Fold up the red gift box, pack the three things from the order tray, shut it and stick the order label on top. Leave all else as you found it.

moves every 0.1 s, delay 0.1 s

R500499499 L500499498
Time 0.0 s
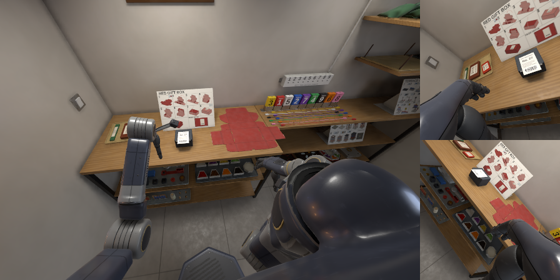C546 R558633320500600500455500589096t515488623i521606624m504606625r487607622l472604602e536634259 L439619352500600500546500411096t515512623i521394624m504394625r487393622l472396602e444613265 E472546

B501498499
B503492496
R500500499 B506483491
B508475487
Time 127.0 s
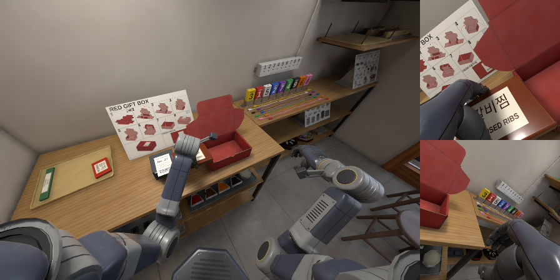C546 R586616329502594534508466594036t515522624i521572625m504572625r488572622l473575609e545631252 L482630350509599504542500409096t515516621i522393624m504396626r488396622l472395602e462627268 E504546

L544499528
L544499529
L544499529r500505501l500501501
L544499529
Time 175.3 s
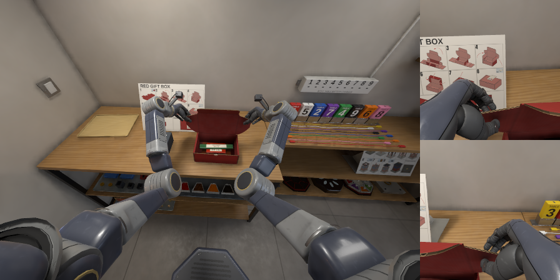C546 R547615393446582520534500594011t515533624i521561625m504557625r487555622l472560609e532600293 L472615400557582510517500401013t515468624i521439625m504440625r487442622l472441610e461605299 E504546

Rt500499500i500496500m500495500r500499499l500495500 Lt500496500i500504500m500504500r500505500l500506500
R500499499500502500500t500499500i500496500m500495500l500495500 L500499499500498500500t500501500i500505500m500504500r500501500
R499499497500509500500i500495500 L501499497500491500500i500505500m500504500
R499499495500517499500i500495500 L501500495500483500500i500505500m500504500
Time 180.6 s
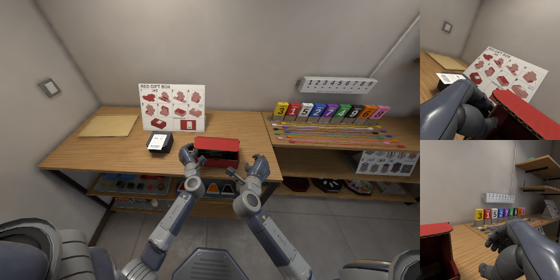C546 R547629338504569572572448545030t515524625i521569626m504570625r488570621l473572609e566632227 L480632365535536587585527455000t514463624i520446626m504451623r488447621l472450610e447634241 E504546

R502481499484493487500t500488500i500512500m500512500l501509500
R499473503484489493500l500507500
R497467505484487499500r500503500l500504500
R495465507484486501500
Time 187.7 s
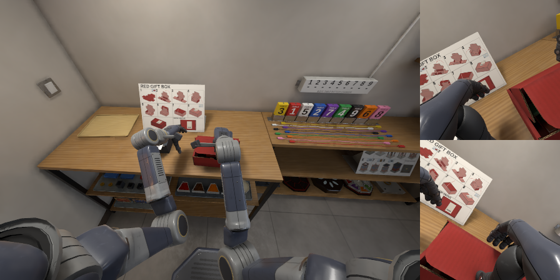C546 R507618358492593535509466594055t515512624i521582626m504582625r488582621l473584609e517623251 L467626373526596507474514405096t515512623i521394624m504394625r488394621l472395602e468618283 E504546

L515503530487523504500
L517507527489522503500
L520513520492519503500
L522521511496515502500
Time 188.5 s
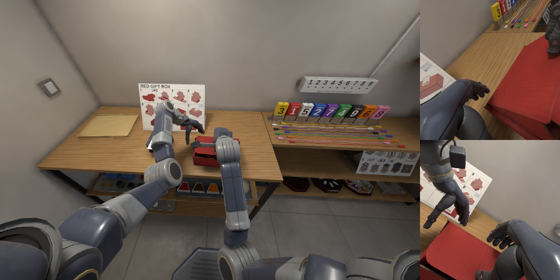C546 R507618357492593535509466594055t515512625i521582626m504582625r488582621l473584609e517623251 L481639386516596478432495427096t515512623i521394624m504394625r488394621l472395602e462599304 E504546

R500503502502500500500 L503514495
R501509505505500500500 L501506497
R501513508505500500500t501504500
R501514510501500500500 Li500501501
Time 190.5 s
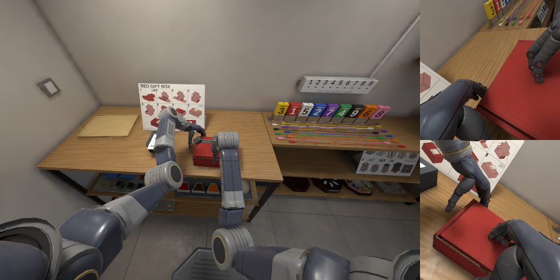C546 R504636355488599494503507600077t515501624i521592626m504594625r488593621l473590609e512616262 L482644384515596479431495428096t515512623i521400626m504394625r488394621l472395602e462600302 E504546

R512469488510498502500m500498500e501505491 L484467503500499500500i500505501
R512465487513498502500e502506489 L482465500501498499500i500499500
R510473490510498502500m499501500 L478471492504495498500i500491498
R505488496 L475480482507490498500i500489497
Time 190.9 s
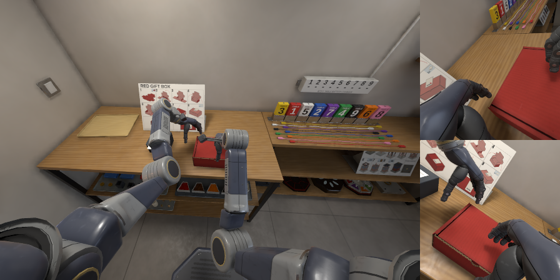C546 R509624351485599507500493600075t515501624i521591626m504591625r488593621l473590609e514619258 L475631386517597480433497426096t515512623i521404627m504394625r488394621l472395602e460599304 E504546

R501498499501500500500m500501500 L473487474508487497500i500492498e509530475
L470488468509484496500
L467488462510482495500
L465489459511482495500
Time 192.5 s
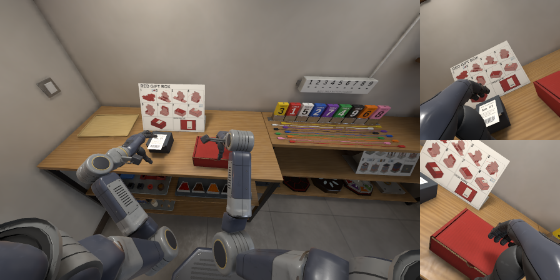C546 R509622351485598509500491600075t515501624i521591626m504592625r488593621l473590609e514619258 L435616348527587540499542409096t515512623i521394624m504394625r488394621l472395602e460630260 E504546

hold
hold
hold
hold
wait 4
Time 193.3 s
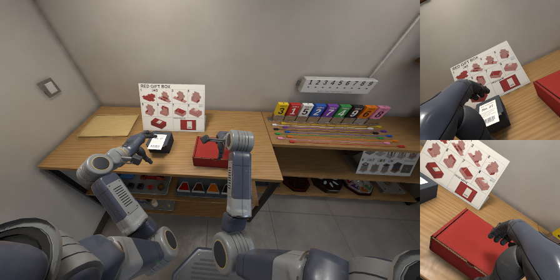C546 R509622351485598509500491600075t515501624i521591626m504592625r488593621l473590609e514619258 L435616348527587540499542409096t515512623i521394624m504394625r488394621l472395602e460630260 E504546

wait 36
Le497501498
Le491503495
Le488504493
Le488503493
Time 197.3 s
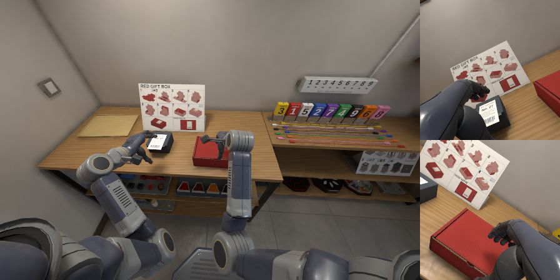C546 R509622351485598509500491600075t515501624i521591626m504592625r488593621l473590609e514619258 L435616348527588540498542409096t515512623i521394624m504394625r488394621l472395602e457631258 E504546

Le489502493
hold
hold
hold
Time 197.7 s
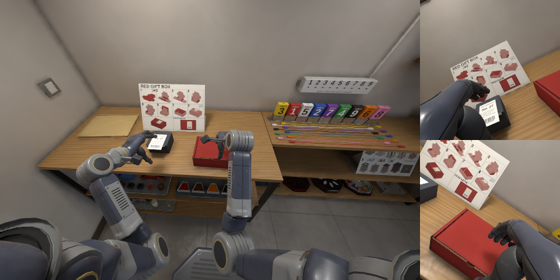C546 R509623351485598509500491600075t515501624i521591626m504592625r488593621l473590609e514619258 L435616348527587540499542409096t515512623i521394624m504394625r488394621l472395602e454632256 E504546

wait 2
R522490493502501499500 L494484512510498503500t500489501i500504501m500506500r500506500l500504502
R543480487504502498500 L486468525521496507500t500482501i500511501m500513500r500513500l500509505
R552477484505502497500 L484462530525495508500t500484501m500513500r500513500l500507504
R551477484505502497500e507501508 L485462530525495508500t500486500i500512500m500513500r500513500
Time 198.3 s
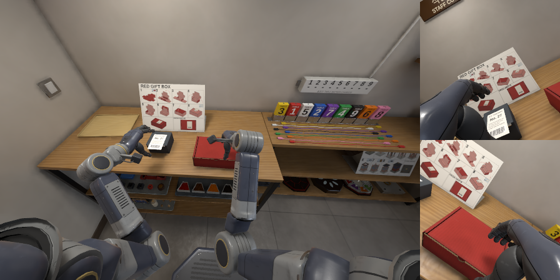C546 R521617348487598513501487599075t515501624i521591626m504592625r488593621l473590609e518621259 L431607356520579558499559419081t515499624i521403626m504403625r488403621l472401605e454631259 E504546

R550477484504502497500e505498512 L484464530525495508500t500487500i500511500m500512500r500513500l500507503
R549477484504502497500e506496516 L484467529524495507500t500487500i500512500m500512500r500513500l500511503
R550477485505503497500e508495520 L490479517515496504500t500489500i500512500m500512500r500512500l500511502
R550477485505502497500e509493524 L497492505t500490500i500512500m500512500r500512500l500512500
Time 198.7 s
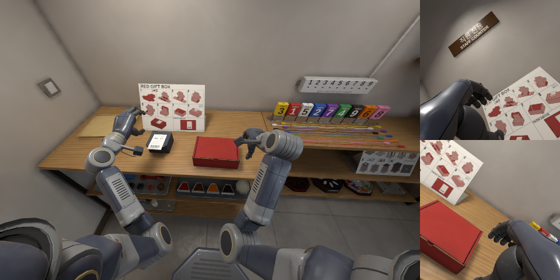C546 R543607342492598520504480598075t515501624i521591626m504592625r488593621l473590609e520620265 L424592370508556582496583444052t515484624i521417625m504418625r488419621l472412609e455630265 E504546

R550477484504502497500 Lt500492500i500512500m500512500r500512500l500511500
R550477484504502497500 Lt500496500m500507500r500504500l500509500
R549478485505502497500 Lt500498500i500503500m500501500r500504500l500509500
R549478485505503497500 Lt500501500i500503500m500503500r500503500l500503500
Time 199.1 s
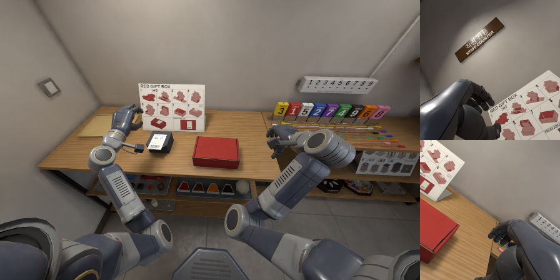C546 R565597335497596528505473596075t515501624i521591626m504592625r488593621l473590609e527614278 L424591370507555583496584445030t515475624i521430625m504430625r488430621l472425609e455630265 E504546

R550477484505503497500e526479534 Lt500498500i500504500l500505500
R546478485504502497500 Lt500496499i500504499m500502499
R528487490502501498500 Lt500498500i500502500m500502500
R510495496 Lt500497499i500503499
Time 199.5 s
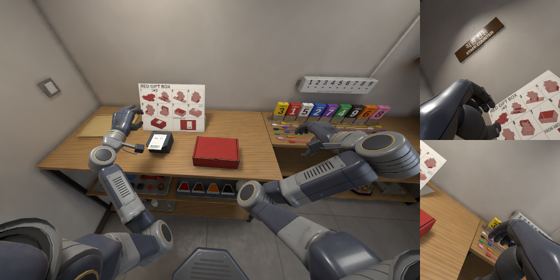C546 R585588329502594534508466594075t515501624i521591626m504592625r488593621l473590609e538607290 L423591370507555583496584445025t515473624i521434625m504433625r488433621l472431609e455630265 E504546

Lt501492498i500505499m500503500
Lt500499500i500501500m501500500
Lt500495500i500502500m500501500
Lt499504502i500497501m500499501
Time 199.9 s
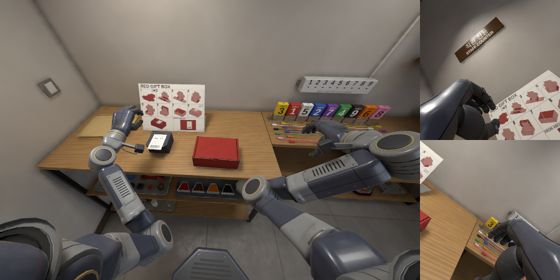C546 R586588329503594534507466594075t515501624i521591626m504592625r488593621l473590609e539606290 L424591370507555583496584445019t516469623i521437625m504434625r488433621l472431609e455630265 E504546

R500500499 Lm500499500
L500498498m500499500
Lt500502500
Li500499500
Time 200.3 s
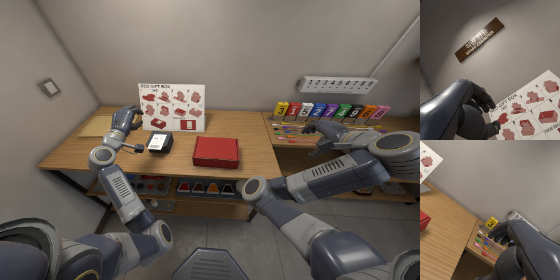C546 R585588329503594534507466594075t515501624i521591626m504592625r488593621l473590609e538607290 L423591370507555583496584445023t515472624i521434625m504434625r488433621l472431609e455630265 E504546

hold
hold
B496500500
B484501500
B471502501
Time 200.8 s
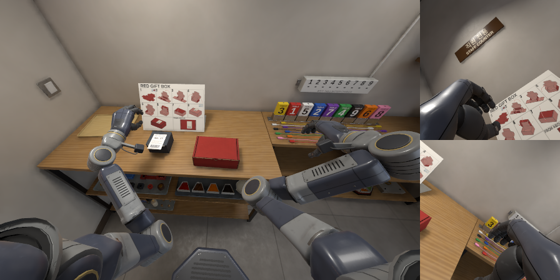C547 R585588328503594533507467594075t515501624i521591626m504592625r488593621l473590609e538606288 L423591369507555583496583445024t515473624i521434625m504434625r488433621l472431609e454630263 E504546

B466502501
B473502500
hold
hold
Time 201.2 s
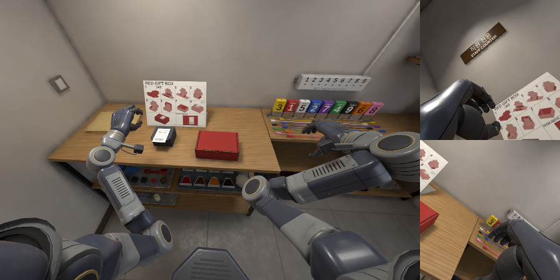C546 R586587330503594535508465593075t515501624i521591626m504592625r488593621l473590609e539607294 L423590371507554584496584446024t515473624i521434625m504434625r488433621l472431609e455630269 E504546

R501505511499500500500
L502502505500500501500
R500498495
hold
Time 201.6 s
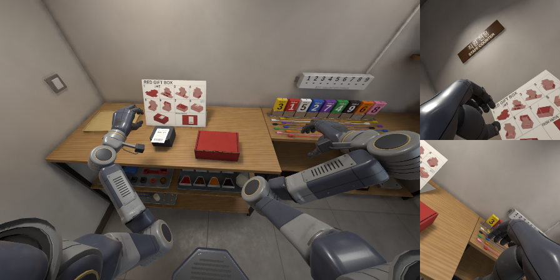C547 R585588329503594534507466594075t515501624i521591626m504592625r488593621l473590609e538607289 L424591370507555583495584445024t515473624i521434625m504434625r488433621l472431609e455630263 E504546

L499498495
hold
hold
hold
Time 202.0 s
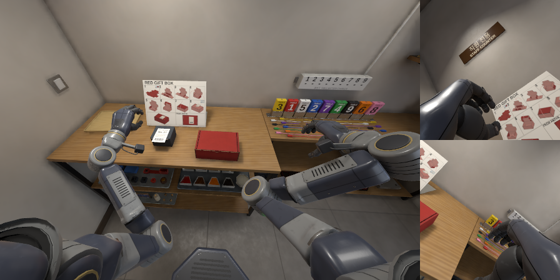C546 R585588329503594534508466594075t515501624i521591626m504592625r488593621l473590609e538607290 L424591370507555584496584446024t515473624i521434625m504434625r488433621l472431609e455630264 E504546

R500500498 L500500498
R500503497e500505500 L500503497e500504500
R500510498e500512500 L500510498e500512501
R500518499e500519500 L500518499e500518501
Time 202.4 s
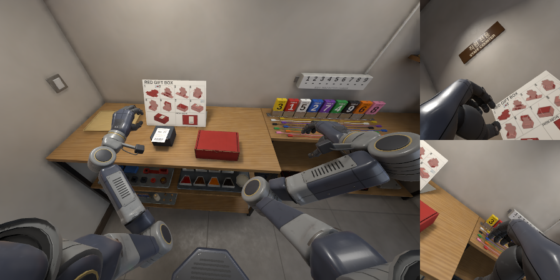C546 R585588329503594534508466594075t515501624i521591626m504592625r488593621l473590609e538607290 L424591370507554584496584446024t515473624i521434625m504434625r488433621l472431609e455630264 E504546

R500524500e498524497 L500524500e500521498
R500526500e498525496 L500525500e500521497
R500522499e499522498 L500522499e500521499
R500520498e500521500 L500520498e500521500
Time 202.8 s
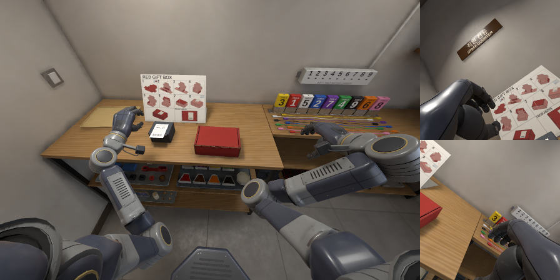C546 R585590329503594534508466594075t515501624i521591626m504592625r488593621l473590609e538608289 L423592370507554584496584446024t515473624i521434625m504434625r488433621l472431609e455630263 E504546

R500519498e500520501 L500519498e500521501
R500519499e500520501 L500519499e500520502
R500520499e500521500 L500520499e501520501
R500520499e500521500 L500520499e500520501
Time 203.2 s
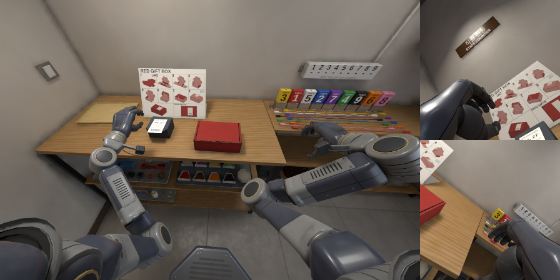C546 R585589329503594534508466594075t515501624i521591626m504592625r488593621l473590609e538608289 L423592370507554584496584446024t515473624i521434625m504434625r488433621l472431609e455630263 E504546

R500517499e501519502 L500518499e500520502
R500512499e502514505 L500512499e501517506
hold
hold
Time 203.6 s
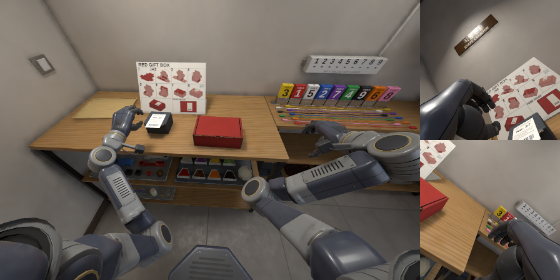C546 R585587329503594534508466594075t515501624i521591626m504592625r488593621l473590609e538607290 L423590370507554584496584446024t515473624i521434625m504434625r488433621l472431609e455630265 E504546

hold
hold
hold
L502518491
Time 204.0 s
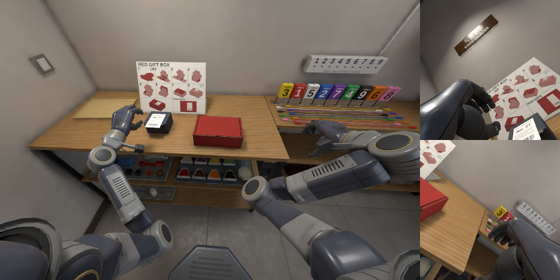C546 R585588329503594534508466594075t515501624i521591626m504592625r488593621l473590609e538607290 L423591370507554584496584446024t515473624i521434625m504434625r488433621l472431609e455630265 E504546

L503535485
L502538489
L501533498
L502530506
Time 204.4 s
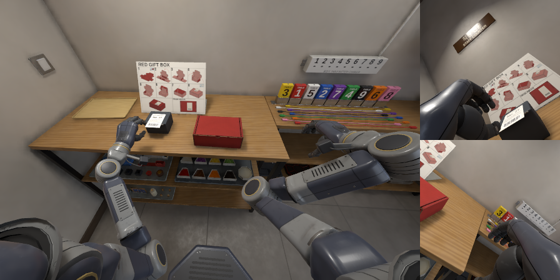C546 R585588329503594534508466594075t515501624i521591626m504592625r488593621l473590609e538607290 L424606367507554584496584446024t515473624i521434625m504434625r488433621l472431609e452633250 E504546

L502526509
L501515506
hold
hold
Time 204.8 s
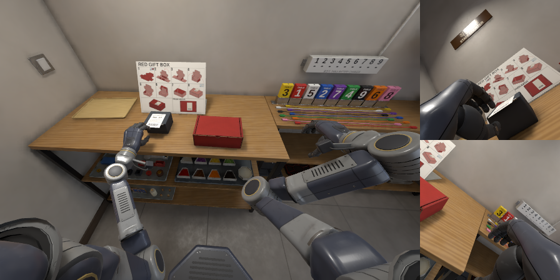C546 R585588329503594534508466594075t515501624i521591626m504592625r488593621l473590609e538607290 L425613369507554584496584446024t515473624i521434625m504434625r488433621l472431609e452633249 E504546

hold
L501502509
L501505518
L501506521
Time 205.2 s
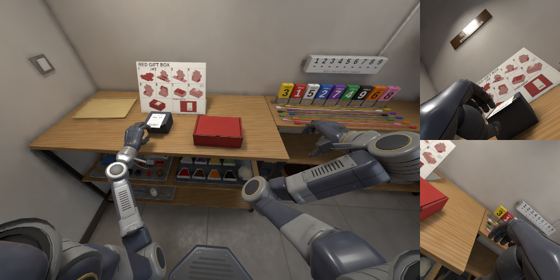C546 R585588329503594534508466594075t515501624i521591626m504592625r488593621l473590609e538607290 L425614373507554584496584446024t515473624i521434625m504434625r488433621l472431609e453633253 E504546

L502504520
L502502517
L501500513
L500499512500500500500
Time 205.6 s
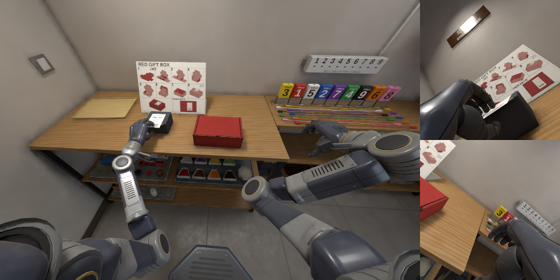C546 R585588329503594534508466594075t515501624i521591626m504592625r488593621l473590609e538607290 L426615381507554584496584446024t515473624i521434625m504434625r488433621l472431609e454631260 E504546

L501499512
L501499507
hold
hold
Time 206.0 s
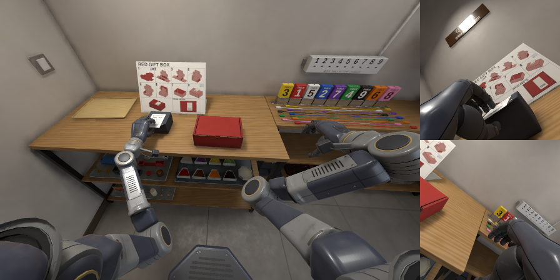C546 R585588329503594534508466594075t515501624i521591626m504592625r488593621l473590609e538607290 L426615385507555584495584446024t515473624i521434625m504434625r488433621l472431609e454630264 E504546

Lt500496500i500504500m500504500r500503500l500504500
Lt500495500i500505500m500505500r500504500l500505500
Li500505500m500505500r500504500l500505500
Lt500496500i500505500m500505500r500504500l500505500
Lt500496500i500505500m500505500r500504500l500505500
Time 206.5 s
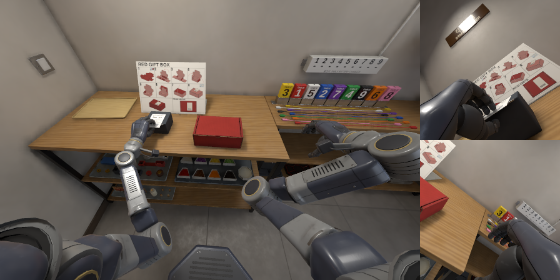C546 R585588329503594534508466594075t515501624i521591626m504592625r488593621l473590609e538607290 L426615385507555584495584446013t515468624i521439625m504439625r488438621l472437609e454630263 E504546

Lt500496500i500505500m500505500r500504500l500505500
L500500499t500496500i500501500m500500499r500504500l500505500
Lt500496500m500499499r500504500l500505500
Lt500496500i500499499r500504500l500505500
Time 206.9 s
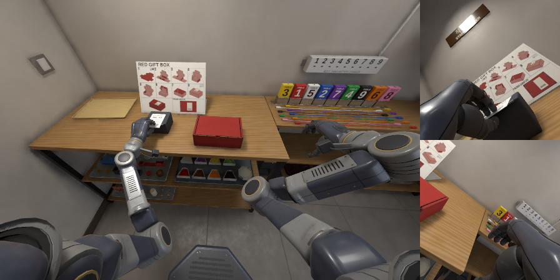C546 R585588329503594534508466594075t515501624i521591626m504592625r488593621l473590609e538607290 L426615385507554584495584446007t515463624i521441626m504440625r488443621l472444609e454630264 E504546

Lt500496500r500504500
Lt500495500r500499500
Lt500495498i500504499m500501499r500501499l500498500
Lt501493497i500506499m500502499r500502499
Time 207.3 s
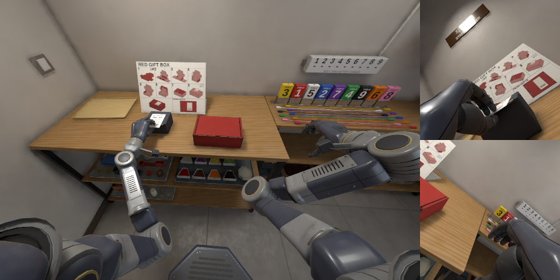C546 R585588329503594534508466594075t515501624i521591626m504592625r488593621l473590609e538607290 L426615385507554584495584446004t515459625i521440625m504440625r487443622l472446609e454630264 E504546

Lt501493497i500507499m500503500r500502499
Lt501493497
Lt500493497i499507497m500503499r501502499
Lt500492497i499507497
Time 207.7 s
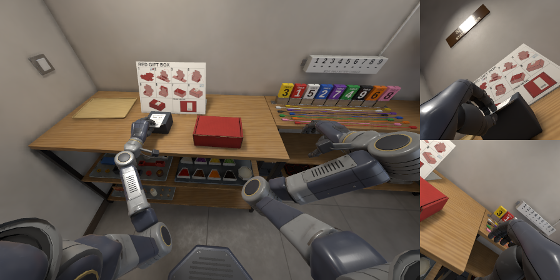C546 R585588329503594534508466594075t515501624i521591626m504592625r488593621l473590609e538607290 L426615385507554584495584446000t516457623i521442625m504441625r487444621l472444609e454630264 E504546

Lt501491497i499508497m500504498
Lt501491497
Lt501490496i500509497r500502499
hold
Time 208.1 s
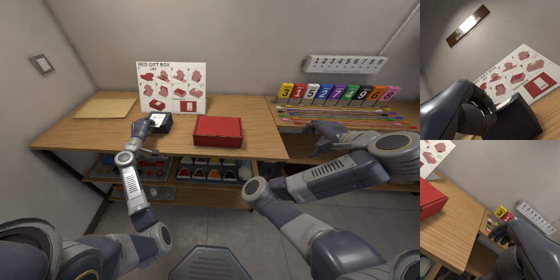C546 R585588329503594534508466594075t515501624i521591626m504592625r488593621l473590609e538607290 L426615385507554584495584446000t515456623i521442625m504441625r488443621l472444609e454630264 E504546

Lt501488495i500511496m501505498
L500501499
L500495498t501487495i499512496m500506498r500503499
L500488496t501486494
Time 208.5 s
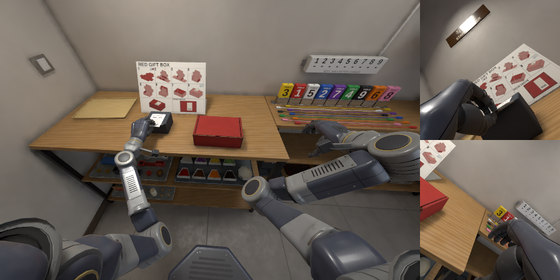C546 R585588329503594534508466594075t515501624i521591626m504592625r488593621l473590609e538607290 L426614385507554584495584446000t515455623i521443625m504442625r488444621l472444609e454630264 E504546

L499480494m500505498
L499473492t502486494i499512495m501505498r500501500l500501500
L500469493e505496511
L500468494
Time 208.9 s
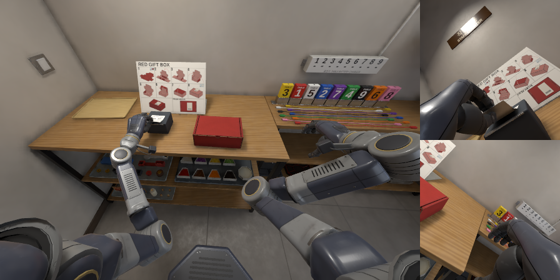C546 R585588329503594534508466594075t515501624i521591626m504592625r488593621l473590609e538607290 L426604383507554584495584446000t515454622i521444625m505443625r488446621l472445609e455629266 E504546

L500468494r500501500
L500467494
L500467494
L499469493
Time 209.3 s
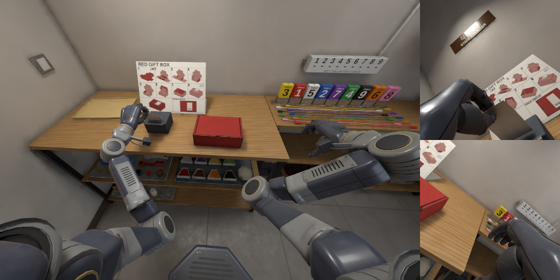C546 R585588329503594534508466594075t515501624i521591626m504592625r488593621l473590609e538607290 L426590380507555584496584446000t515454622i521444625m505443625r488446621l472445609e456627272 E504546

L499481495
L500493498
Lt502488495m500506497r500501500
hold
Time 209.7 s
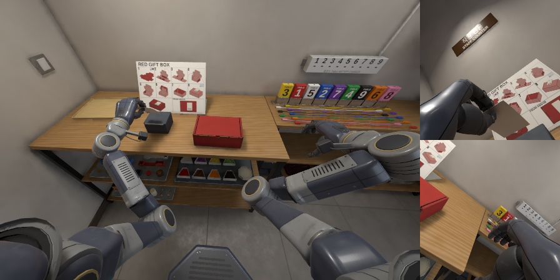C546 R585588329503594534508466594075t515501624i521591626m504592625r488593621l473590609e538607290 L425585379507555583496584446000t515454622i521444625m505443625r488447621l472445609e457625275 E504546

L503499500498500500500
L520495505489501501500
L538489511480501502500
L547487513476501502500e524469539
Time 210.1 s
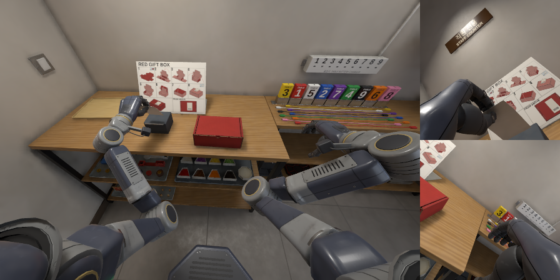C546 R585588329503594534508466594075t515501624i521591626m504592625r488593621l473590609e538607290 L434584382507567574494574433000t515454622i521444625m505443624r488447621l472445609e460621282 E504546

L549489511476500502500
L550491507480500502500
L550493503486500502500
L550496500492500501500
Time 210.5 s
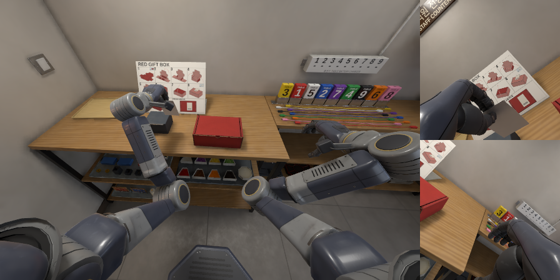C546 R585588329503594534508466594075t515501624i521591626m504592625r488593621l473590609e538607290 L458581384505587550492550414000t515454622i521444625m505443624r488447621l472445609e470609292 E504546

L551498497
L552499495499500500500
L552500494501500500500t502489496i499512495r500501500e520501486
L551501494505500500500
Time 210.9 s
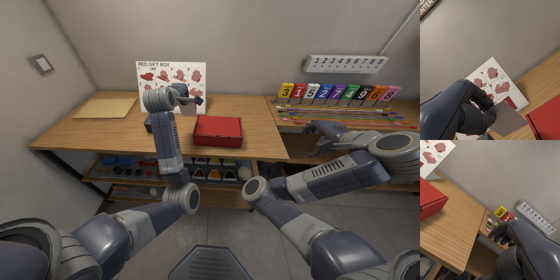C546 R585588329503594534508466594075t515501624i521591626m504592625r488593621l473590609e538607290 L478580383505587549492549413000t515454622i521445625m505443624r488447621l472445609e479609288 E504546

L549503494510500499500
L544505495514500499500
L538506495517500499500
L533507495518500498500
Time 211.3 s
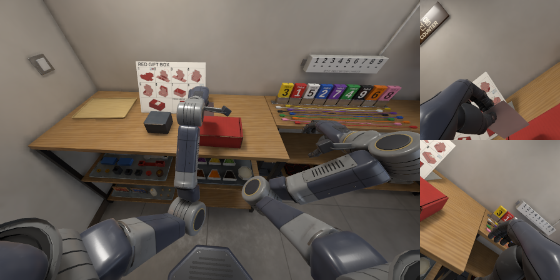C546 R585588329503594534508466594075t515501624i521591626m504592625r488593621l473590609e538607290 L498582381505576565493565424000t515455623i521445625m505443624r488448621l472445609e480616276 E504546

L529507495519500498500
L526507496519500498500
L525508496518501498500
L521516496515501499500
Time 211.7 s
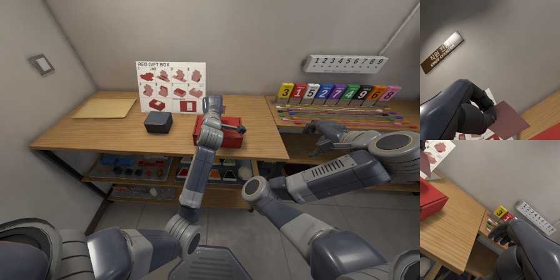C546 R585588329503594534508466594075t515501624i521591626m504592625r488593621l473590609e538607290 L510585380508556583495583445000t515455623i521445625m505443624r488448621l472445609e477623265 E504546

L515524495511500499500
L508526494
L501525493
L497521491499500500500
